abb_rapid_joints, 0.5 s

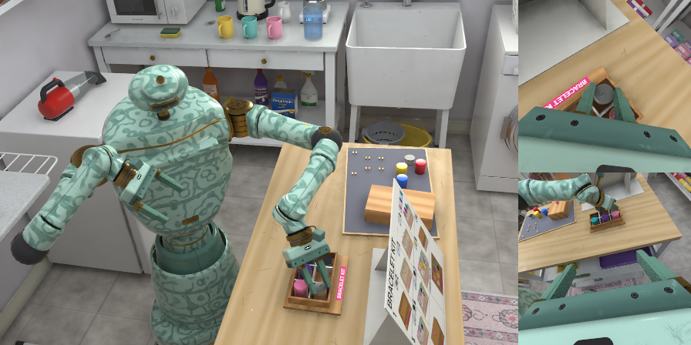R joints 91 46 -38 143 -125 101 11, 398 -98 1101, 45 64 -62, 80 -60 -4, 110. L joints 105 37 -96 92 -149 77 46, 690 182 915, 66 4 -75, 4 -100 -2, 32. Torso joints 214. Base. Camera 1510 -267 2013, -74 28 -61, 42 91 -8
T_ROB_R: MoveAbsJ [91.1,45.6,-37.7,142.7,-124.9,100.6,10.7], vmax, fine, tool0;
T_ROB_R: g_MoveTo 110.0;
T_ROB_L: MoveAbsJ [104.6,36.9,-96.0,92.4,-149.3,77.0,46.3], vmax, fine, tool0;
T_ROB_L: g_MoveTo 32.1;
Set_torso [214.3];
Set_base [0.0,0.0,0.0];

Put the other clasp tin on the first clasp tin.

T_ROB_L: MoveAbsJ [104.5,36.9,-96.0,92.4,-149.6,76.9,46.6], vmax, fine, tool0;
T_ROB_L: g_MoveTo 47.1;
